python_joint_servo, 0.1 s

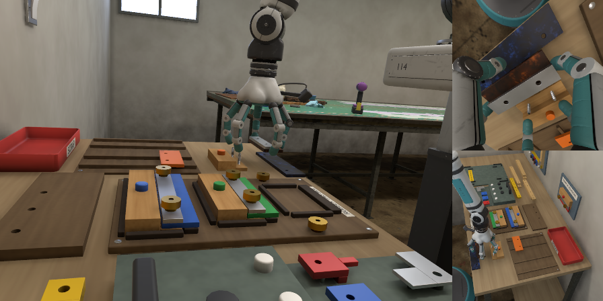R joints 25 32 128 0 20 -27, 419 -169 42, 0 0 -100, 100 2 0, 107, tips 0 -61 146, 60 -19 147, 36 50 147, -36 50 146, -60 -19 147. Torso joints 782. Base. Camera 672 543 195, -24 -94 -23, -97 23 8
arm.servo_j([0.444, 0.552, 2.235, 0.008, 0.352, -0.469])
arm.gripper.move(0.107)
arm.move_thumb(0.000, -0.061, 0.146)
arm.move_index(0.060, -0.019, 0.147)
arm.move_middle(0.036, 0.050, 0.147)
arm.move_ring(-0.036, 0.050, 0.146)
arm.move_little(-0.060, -0.019, 0.147)
torso.move(0.782)
base.move(0.000, 0.000, 0.000)

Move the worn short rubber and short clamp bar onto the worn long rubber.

arm.servo_j([0.472, 0.533, 2.298, 0.004, 0.311, -0.493])
arm.gripper.move(0.106)
arm.move_thumb(0.000, -0.061, 0.147)
arm.move_index(0.048, -0.018, 0.146)
arm.move_little(-0.048, -0.018, 0.146)
